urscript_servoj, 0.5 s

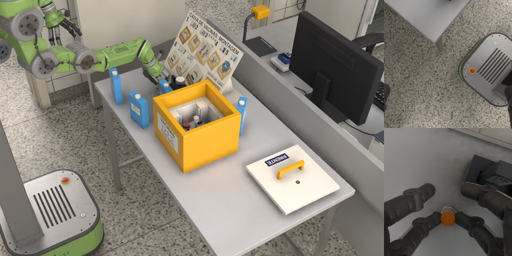R joints -16 9 46 23 20 -62 99, 639 -28 58, 40 16 -90, 38 -93 0, 24, tips 18 -20 147, 18 20 146, -18 13 148, -18 -14 149. L joints 29 -42 42 123 136 159 133, 317 214 228, 24 -32 -92, -78 -62 1, 126, tips 18 74 147, 18 -74 147, -18 -74 147, -18 74 147. Torso joints 789. Base. Camera -122 -1559 1355, 38 62 -68, 86 -51 1
servoj([-0.2751, 0.1554, 0.8048, 0.4075, 0.3525, -1.0872, 1.7295]) # right
rq_move(206) # right
set_thumb([0.018, -0.020, 0.147]) # right
set_index([0.018, 0.020, 0.146]) # right
set_middle([-0.018, 0.013, 0.148]) # right
set_ring([-0.018, -0.014, 0.149]) # right
servoj([0.5000, -0.7303, 0.7333, 2.1463, 2.3771, 2.7808, 2.3266]) # left
rq_move(0) # left
set_thumb([0.018, 0.074, 0.147]) # left
set_index([0.018, -0.074, 0.147]) # left
set_middle([-0.018, -0.074, 0.147]) # left
set_ring([-0.018, 0.074, 0.147]) # left
set_torso([0.789])
set_base([0.000, 0.000, 0.0000])

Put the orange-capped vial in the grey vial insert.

servoj([-0.2747, 0.1200, 0.8609, 0.4243, 0.3651, -1.1322, 1.7458]) # right
set_middle([-0.018, -0.002, 0.142]) # right
set_ring([-0.018, 0.003, 0.142]) # right
servoj([0.5006, -0.7313, 0.7331, 2.1474, 2.3775, 2.7805, 2.3261]) # left
set_base([0.000, 0.000, 0.0001])
